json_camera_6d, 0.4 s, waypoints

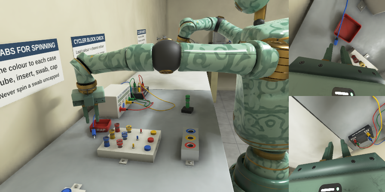R 184 -199 1207, -22 83 51, -65 27 -71, 25. L -197 87 778, 3 90 43, 97 -13 21, 25. Base. Camera 397, -5 -95 -32
{"right": {"position": [0.184, -0.199, 1.207], "rotation": [0.726, 0.489, -0.484, -0.652, 0.266, -0.710], "gripper": 0.025}, "left": {"position": [-0.197, 0.087, 0.778], "rotation": [-0.242, -0.416, 0.877, 0.970, -0.130, 0.207], "gripper": 0.025}, "base": [0.000, 0.000, 0.000]}

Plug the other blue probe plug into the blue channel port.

{"right": {"position": [0.251, -0.245, 1.255], "rotation": [0.446, 0.614, -0.651, -0.884, 0.189, -0.428], "gripper": 0.025}, "left": {"position": [-0.199, 0.096, 0.783], "rotation": [-0.252, -0.419, 0.872, 0.968, -0.123, 0.221], "gripper": 0.025}, "base": [0.000, 0.000, 0.000]}
